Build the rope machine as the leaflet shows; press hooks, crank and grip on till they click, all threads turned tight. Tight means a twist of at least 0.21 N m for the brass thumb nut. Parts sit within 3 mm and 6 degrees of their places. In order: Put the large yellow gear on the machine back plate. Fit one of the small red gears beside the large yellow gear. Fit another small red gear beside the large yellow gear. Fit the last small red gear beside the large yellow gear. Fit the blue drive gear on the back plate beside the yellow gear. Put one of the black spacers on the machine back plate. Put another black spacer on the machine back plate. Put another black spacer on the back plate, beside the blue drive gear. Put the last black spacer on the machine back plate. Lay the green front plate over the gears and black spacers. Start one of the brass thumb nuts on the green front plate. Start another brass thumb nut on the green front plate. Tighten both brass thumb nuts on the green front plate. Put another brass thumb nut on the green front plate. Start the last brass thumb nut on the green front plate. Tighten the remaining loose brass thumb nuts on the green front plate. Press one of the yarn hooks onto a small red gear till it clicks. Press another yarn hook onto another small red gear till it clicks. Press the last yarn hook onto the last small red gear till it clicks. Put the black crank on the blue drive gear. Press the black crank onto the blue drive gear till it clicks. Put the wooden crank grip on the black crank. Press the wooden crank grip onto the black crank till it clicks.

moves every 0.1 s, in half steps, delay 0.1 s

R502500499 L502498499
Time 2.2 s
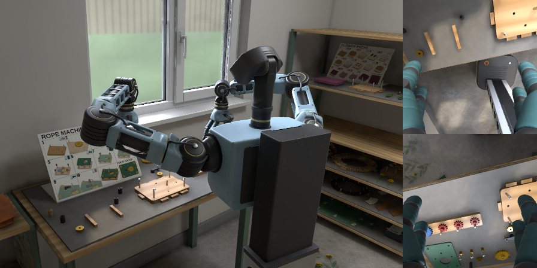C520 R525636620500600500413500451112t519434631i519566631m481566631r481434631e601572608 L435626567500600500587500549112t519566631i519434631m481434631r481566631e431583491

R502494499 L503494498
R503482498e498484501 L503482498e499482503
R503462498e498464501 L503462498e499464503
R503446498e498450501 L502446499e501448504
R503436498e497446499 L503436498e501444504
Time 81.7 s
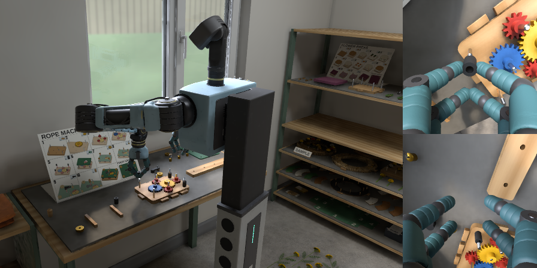C520 R481673666500600500585500448034t518475631i519525631m481525631r481475631e549597694 L439677604500600500599500512011t519513630i519486631m481494628r481505628e409594539

L502508499
L502510499
L501512497
L501514497
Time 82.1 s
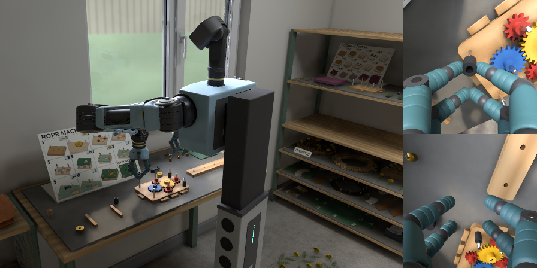C520 R481673666500600500585500448034t518475631i519525631m481525631r481475631e549597694 L439679605498600500599502512011t519513630i519486631m481494628r481505628e410595540

L501514497
L502512499
L502512499
L502512499
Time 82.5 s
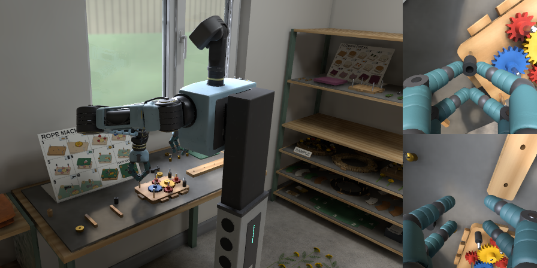C520 R481673666500600500585500448034t518475631i519525631m481525631r481475631e549597694 L439681604498600500599502512011t519513630i519486631m481494628r481505628e410596540

L502512499
L502512499
L502512499
L501512497
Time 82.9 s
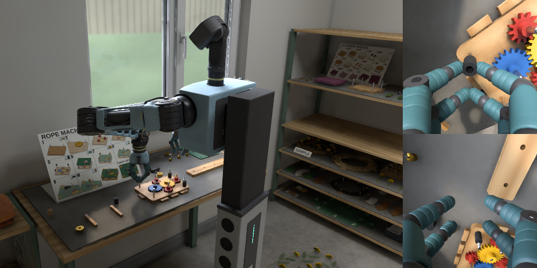C520 R481673666500600500585500448034t518475631i519525631m481525631r481475631e549597694 L439683605498600500599502512011t519513630i519486631m481494628r481505628e410598541

L501514497
L501514497
L502512499
L502512499
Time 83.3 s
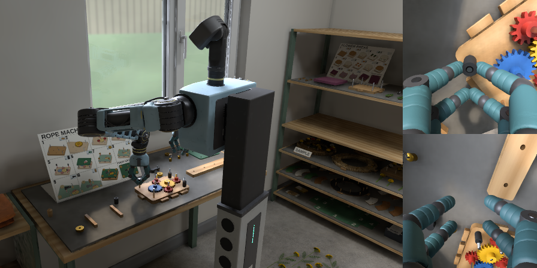C520 R481673666500600500585500448034t518475631i519525631m481525631r481475631e549597694 L439686604498600500599502512011t519513630i519486631m481494628r481505628e410599541

L502512499
L501512497
L501512497
L502512499
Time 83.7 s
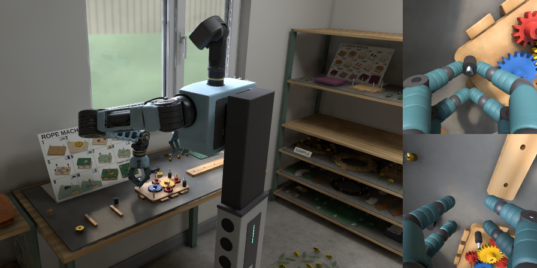C520 R481673666500600500585500448034t518475631i519525631m481525631r481475631e549597694 L439688604498600500599502512011t519513630i519486631m481494628r481505628e411600542

L502512499
L502512499
hold
hold
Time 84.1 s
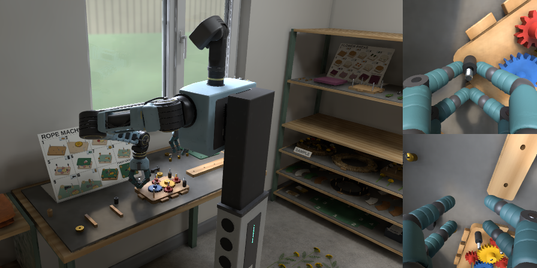C520 R481673666500600500585500448034t518475631i519525631m481525631r481475631e549597694 L439691604498600500599502512011t519513630i519486631m481494628r481505628e411601542

hold
L502502499t500492497i500514494m500508496r500491496
Lt500501500i500501500m500499500r500499500
Lt500502500i500498500m500498500r500502500
L501500497t500504500i500496500m500496500r500504500
L501490497t500509500i500491500m500489501r500512501
L501476497t500510501i500491500m500488502r500514502
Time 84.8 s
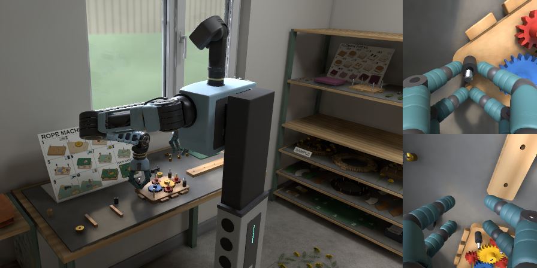C520 R481673666500600500585500448034t518475631i519525631m481525631r481475631e549597694 L439691604498600500599502512017t519516630i519483631m481491628r481508628e411601542

L502454499t500505501i500494500m500489502r500512502
L502438499i500498500m500492502r500508502
L499430496500498500500r500505501
L496434491499494498500
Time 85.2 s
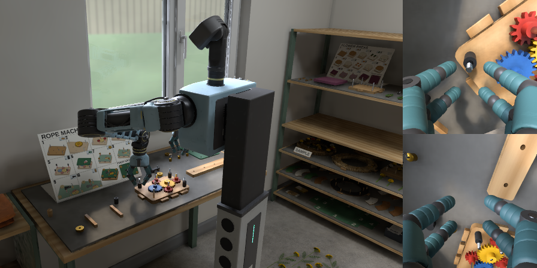C520 R481673666500600500585500448034t518475631i519525631m481525631r481475631e549597694 L439683604498600501599502512031t519523631i519476631m481479631r481521631e410597540

L485456474494478499500
L469484453491460497500
L451516429487440494500m500499500
L439540411485424491500e503510428
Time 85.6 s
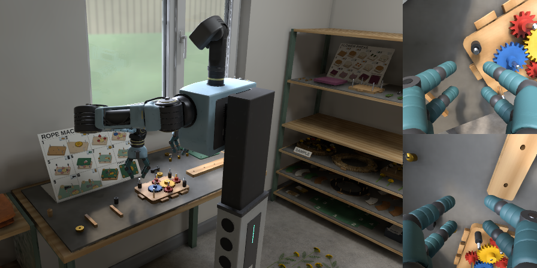C520 R481673666500600500585500448034t518475631i519525631m481525631r481475631e549597694 L435676599500600497596501528031t519523631i519476631m481477631r481523631e409594532

L433554405483418489500e506512426
L436556410485422488500e509512434
L449546430489438491500
L465532451493458493500
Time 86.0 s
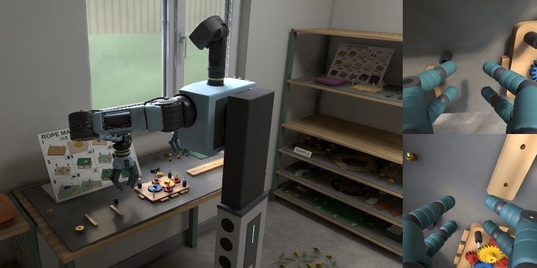C520 R481673666500600500585500448034t518475631i519525631m481525631r481475631e549597694 L424685584510599490573500569031t519523631i519476631m481476631r481523631e410596520

L481516474496476498500
hold
hold
hold
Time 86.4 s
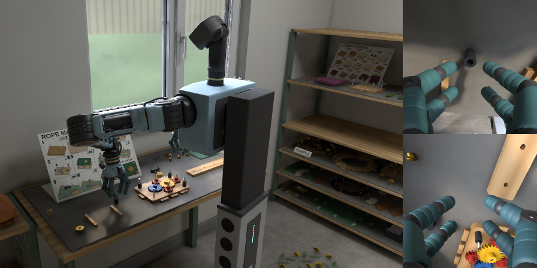C520 R481673666500600500585500448034t518475631i519525631m481525631r481475631e549597694 L420688579514598489561500579031t519523631i519476631m481476631r481523631e411597518

hold
hold
hold
L503498501
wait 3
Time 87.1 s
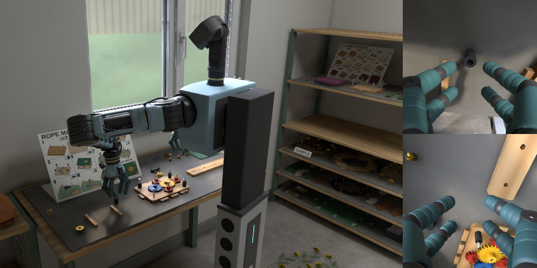C520 R481673666500600500585500448034t518475631i519525631m481525631r481475631e549597694 L421688579513599489562500579031t519523631i519476631m481476631r481523631e411597518

L503508498
L505516497
L505524497
L505526497
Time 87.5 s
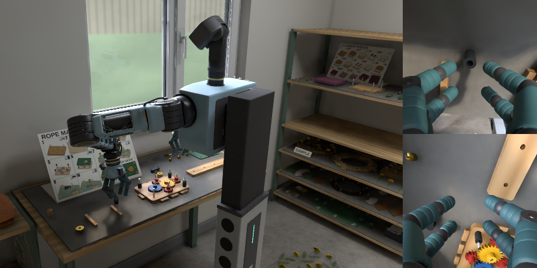C520 R481673666500600500585500448034t518475631i519525631m481525631r481475631e549597694 L421690579514598489562500579031t519523631i519476631m481476631r481523631e411598518

L505524497
L504518495
hold
L502502499
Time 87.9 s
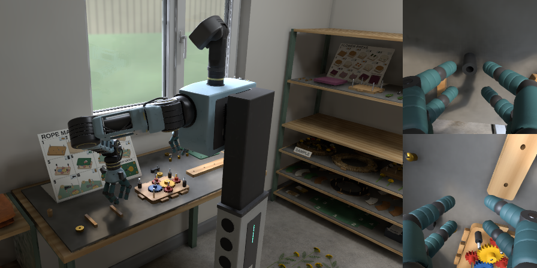C520 R481673666500600500585500448034t518475631i519525631m481525631r481475631e549597694 L421694579514598489562500579031t519523631i519476631m481476631r481523631e411600519

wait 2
L502500499t500488500i500512500m500512500r500488500
hold
Lt500492500i500509500m500509500r500492500
L502498499t500495498i500508497m500508497r500492497
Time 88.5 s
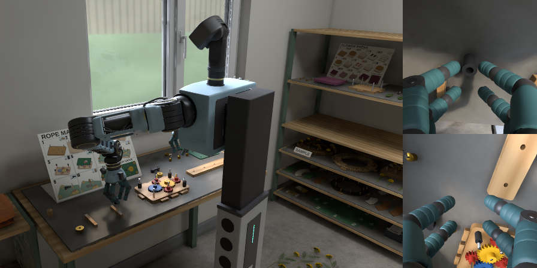C520 R481673666500600500585500448034t518475631i519525631m481525631r481475631e549597694 L421694579513599489562500579014t519514632i519484632m481485631r481514631e411600519

Lt500490495i500517492m500514493r500486493
L502496499t500484492i500525487m500522488r500478488
L502494499t500484492
L502492499t500484493i500525488m500516492r500484492
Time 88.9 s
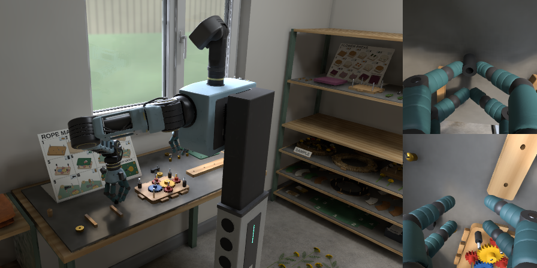C520 R481673666500600500585500448034t518475631i519525631m481525631r481475631e549597694 L421694579513599489562500579011t519513630i519486631m481494627r481505627e411600519

L504482499i500525487
L513466501
L540438507
L574420514
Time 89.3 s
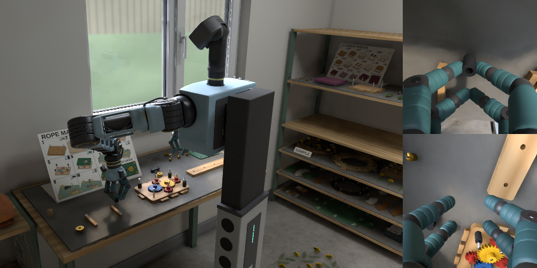C520 R481673666500600500585500448034t518475631i519525631m481525631r481475631e549597694 L423690579513599489562500579011t519512630i519486631m481495628r481505628e411598518

L609422519
L632438523e490488540
L642464524
L638484524
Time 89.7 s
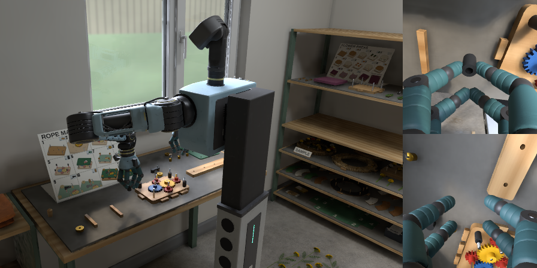C520 R481673666500600500585500448034t518475631i519525631m481525631r481475631e549597694 L441677582513599490562500579011t519512630i519486631m481495628r481505628e410595523

L610496518
L578498513
L542498506
L520500501
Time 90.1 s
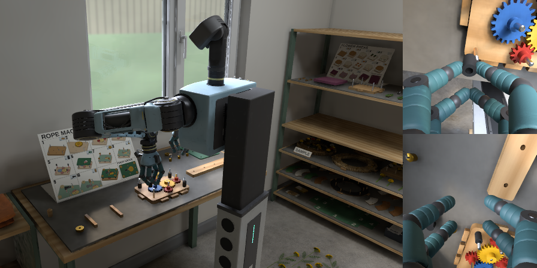C520 R481673666500600500585500448034t518475631i519525631m481525631r481475631e549597694 L459676586513599489562501579011t519512630i519486631m481495628r481505628e410599533

L506500498
hold
hold
L500502500
L497504499
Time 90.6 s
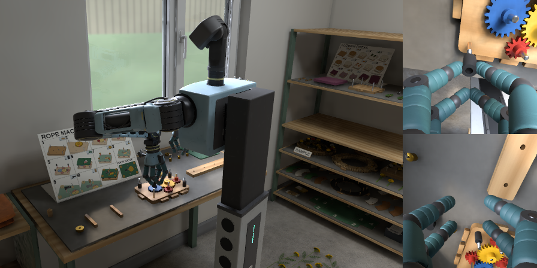C520 R481673666500600500585500448034t518475631i519525631m481525631r481475631e549597694 L461676586513599489562500579011t519512630i519486631m481495628r481505628e410599533

L497508499
L499510498497500499500
L502512499
L502512499500502500500
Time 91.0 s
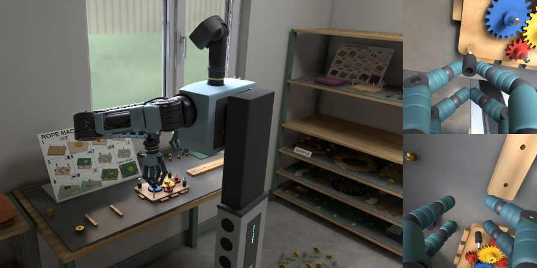C520 R481673666500600500585500448034t518475631i519525631m481525631r481475631e549597694 L460678586514598488562501579011t519512630i519486631m481495628r481505628e410600534

L502512499
L501512497
L501512497
L501512497
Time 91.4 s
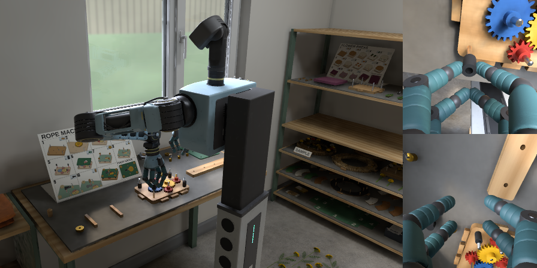C520 R481673666500600500585500448034t518475631i519525631m481525631r481475631e549597694 L460680586514598489562500578011t519512630i519486631m481495628r481505628e410601534

L502512499
L500514500
L500514500
L499512498
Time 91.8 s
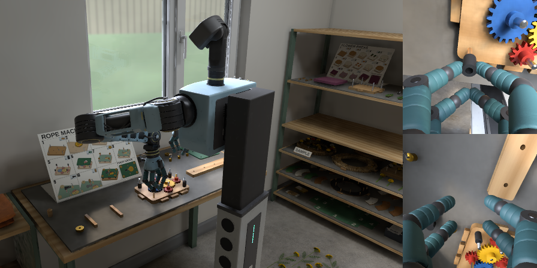C520 R481673666500600500585500448034t518475631i519525631m481525631r481475631e549597694 L460682586514598489562500578011t518512630i519486631m481495628r481505628e410602534

L501512497
L501512497
L500514500
L500514500
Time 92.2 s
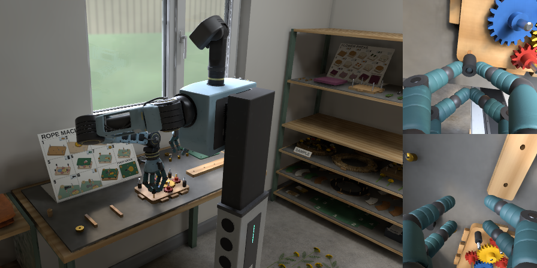C520 R481673666500600500585500448034t518475631i519525631m481525631r481475631e549597694 L460685586514598489562500578011t518512630i519486631m481495628r481505628e411603535

L500514500
L501512497
L501512497
L502512499
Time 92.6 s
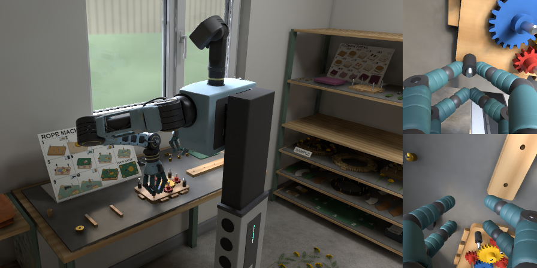C520 R481673666500600500585500448034t518475631i519525631m481525631r481475631e549597694 L460687586514598489562500578011t518512630i519486631m481495628r481505628e411604535

L500514500
L499512498
L499510498
hold
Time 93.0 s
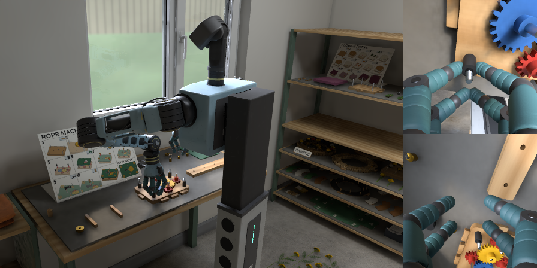C520 R481673666500600500585500448034t518475631i519525631m481525631r481475631e549597694 L460689586514598489562500578011t518512630i519486631m481495628r481505628e411605535

hold
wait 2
Rt500494502i500506502m500506502r500494502
Rt500481503i500519503m500519503r500481503
Rt500471503i500533502m500533502r500468502
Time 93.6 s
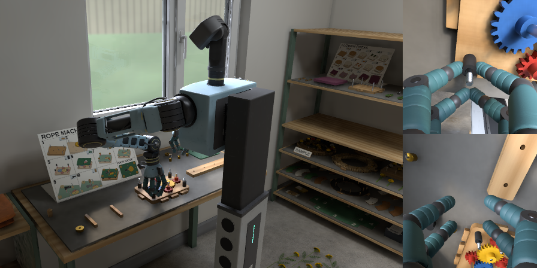C520 R481673666500600500585500448039t518472632i519527632m481527632r481472632e549597694 L460690586514598489562500578011t518512630i519486631m481495628r481505628e411605535

Rt500466499i500535499m500535499r500465499
Rt500476497i500526497m500526497r500474497
hold
Lm500515491r500485491
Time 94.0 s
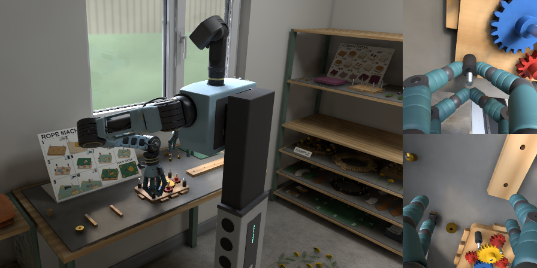C520 R481673666500600500585500448110t518436632i519562633m481562633r481438633e549597694 L460690586514598489562500578011t518512630i519486631m481495628r481505628e411605535

Lm500514491r500486491
R498496501500502500500t500505500i500495500m500495500r500505500 Lt500489496i500520491m500510494r500490494
R489484517500514500500t500512500i500488500m500489500r500512500 L502502499t500496498i500507497m500502498r500498498
R476468540500532500500t500512500m500489500 Lt500501500i500499500m500496500r500504500
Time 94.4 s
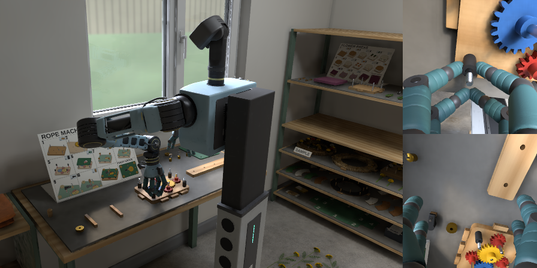C520 R480672667500600500584500446105t518440632i519561632m481561632r481439632e549596694 L460690586514598489562500578011t518513631i519486631m481494628r481506627e411605535

R456452582500560500500t500511499i500490499m500490499r500510499 Lt500503500i500497500m500494501r500506501
R443444617500588500500t500511499i500490499m500490499r500510499 L501498497t500505500i500495500m500493501r500507501
R445458642500606500500t500511495i500490499m500490500r500510499 L501484497t500512500i500489500m500485502r500515502
R460476651500616500500i500489492m500489493r500511492e474488500 L502466499t500509500i500491500m500486502r500514502
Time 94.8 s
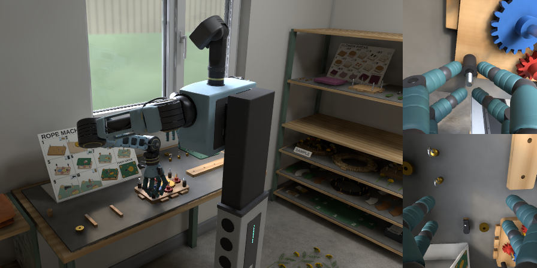C520 R471664685500600499551499414077t518455630i519548631m481549631r481452631e546594694 L460689586514598489562500578023t518519631i519480631m481486629r481514629e411605535

R490490652502620499500t500506493i500494498m500493496r500505498 L502438499i500495500m500488502r500512502
R519496653503622501500i500495493m500494492r500505493 L501418497e491460489
R554498647503622501500t500504499i500494500m500494500r500507500 L496418493m500497501e490454485
R581502641503620501500t500500499i500498496m500498496r500503496 L484432487501500502500
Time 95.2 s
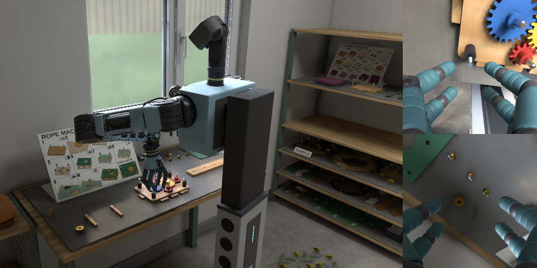C520 R473663712500600499480499402063t518461624i519540626m481540625r481460626e546593694 L460677586513599489562500578034t518525631i519475631m481475631r481525630e410599533

R596516624503610501500 L457460471503500505500
R595536600503592498500i500501497 L426482453506500508500
R569568565503562498500 L396496437508500512500
R539598534502534499500r500499499 L379502426510500512500
